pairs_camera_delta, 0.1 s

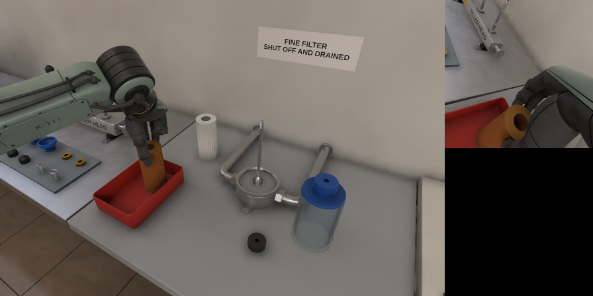R -176 3 650, 2 80 59, -10 -59 80, 52, tips 20 20 149, 31 91 150, 8 91 150, -13 51 67. Camera 504, -2 -81 -59

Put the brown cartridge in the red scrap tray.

position x=+0 y=-6 z=-5 grip=+4 thumb thumb_x=+0 thumb_y=-3 thumb_z=+0 index index_x=+0 index_y=+4 index_z=+0 middle middle_x=+0 middle_y=+4 middle_z=+0 ring ring_x=+0 ring_y=-1 ring_z=+1
